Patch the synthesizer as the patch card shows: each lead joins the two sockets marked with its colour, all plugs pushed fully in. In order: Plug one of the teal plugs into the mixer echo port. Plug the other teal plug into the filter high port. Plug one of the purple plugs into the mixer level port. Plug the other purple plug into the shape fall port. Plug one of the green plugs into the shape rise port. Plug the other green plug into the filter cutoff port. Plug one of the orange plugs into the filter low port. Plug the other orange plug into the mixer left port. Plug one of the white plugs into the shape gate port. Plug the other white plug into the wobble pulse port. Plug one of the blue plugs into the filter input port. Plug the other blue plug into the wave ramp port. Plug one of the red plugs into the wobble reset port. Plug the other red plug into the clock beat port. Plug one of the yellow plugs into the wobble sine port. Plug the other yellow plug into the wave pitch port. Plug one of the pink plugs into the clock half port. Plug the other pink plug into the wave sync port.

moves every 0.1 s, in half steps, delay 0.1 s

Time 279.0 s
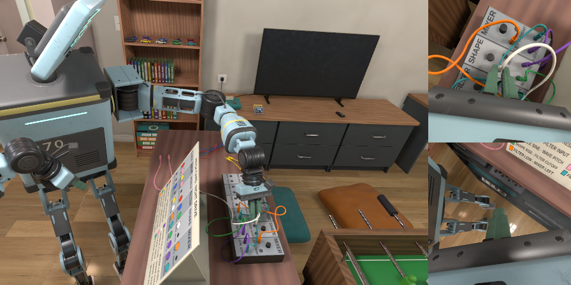C534 R408654400533585541578500438000e328621332 L546681398515588454405500470009e504618491

hold
hold
hold
L500502502
hold
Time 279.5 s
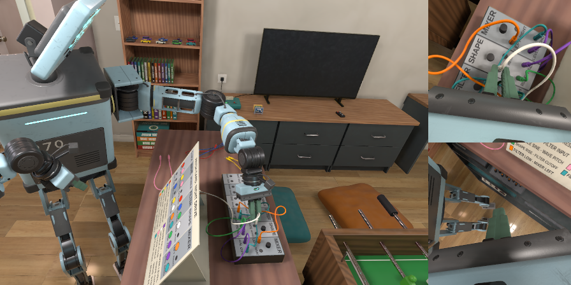C534 R408654400533585541578500438000e328621332 L546681398515588454405500470009e504618491

hold
hold
hold
hold
hold
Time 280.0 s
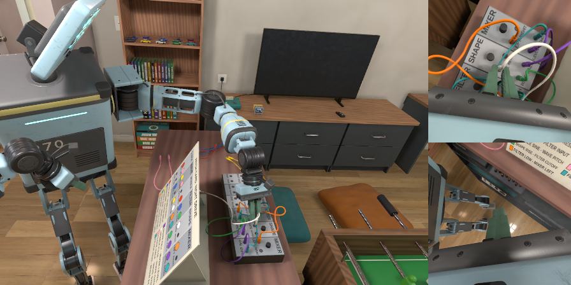C534 R407654400533585541578500438000e328621332 L546681398515588454405500470009e504618491

L498502500
L498506500498500500500
L498510502
L500514502
L500518502
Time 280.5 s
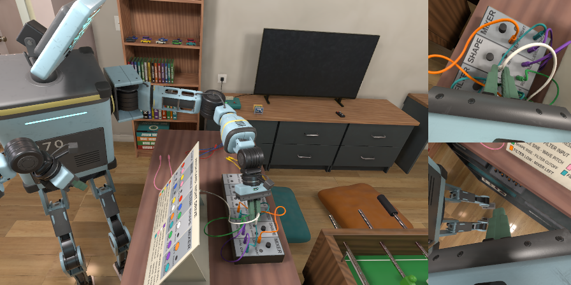C534 R407654400533585541578500438000e328621332 L546681398515587453405500469009e504618492

L500522500
L502502498500500500500
L500502500502500500500
hold
L500502500
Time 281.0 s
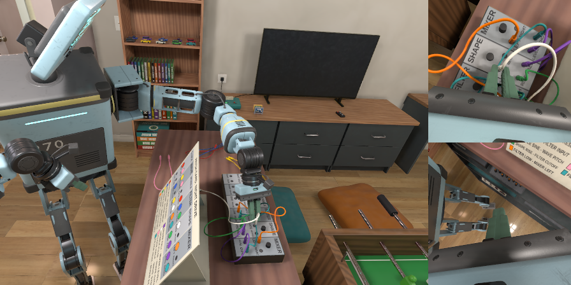C534 R408654400533585541578500438000e328621332 L546681398515587453405500469009e504618492

hold
hold
L500504500
L500508500
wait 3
L500496500
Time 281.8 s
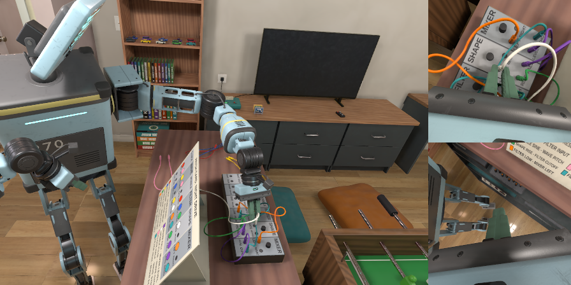C534 R407654400533585541578500438000e328621332 L546681398516587453405500469009e504618492

L500488500502500502500
L500486500
hold
hold
hold
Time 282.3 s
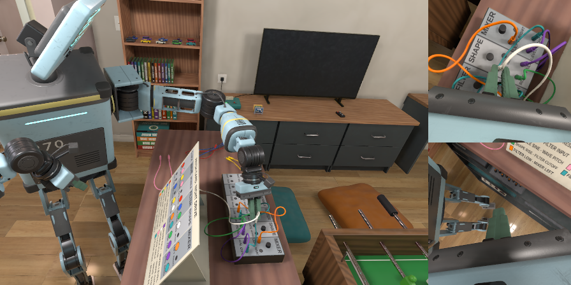C534 R407654400533585541578500438000e328621332 L546679398515587453405500469009e504618492

hold
L500506500
L500510500498500500500
L500512500
L500512500
L500514500
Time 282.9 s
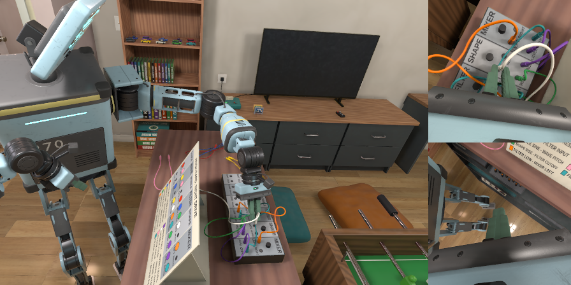C534 R407654400533585541578500438000e328621332 L546681397515587453405500469009e504618492

L502514502
L501518504
L501522504
L502502500502500500500
L502502502
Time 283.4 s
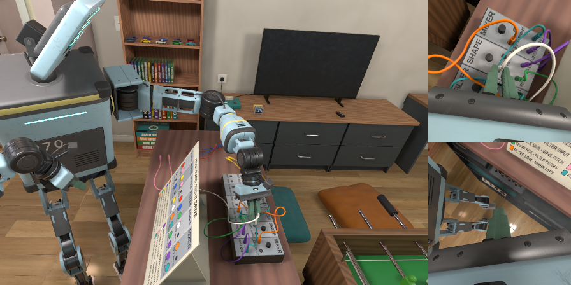C534 R407654400533585541578500438000e328621332 L546681397515586451405500469009e504619492

hold
hold
hold
hold
L500506502
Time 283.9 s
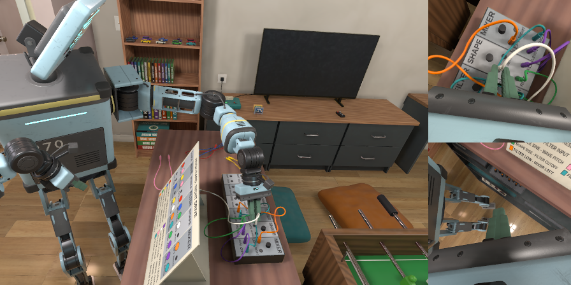C534 R407654400533585541578500438000e328621332 L546681397515587452405500470009e504619492

L499508504
L499508504
L499508504502500500500
hold
hold
L499498504
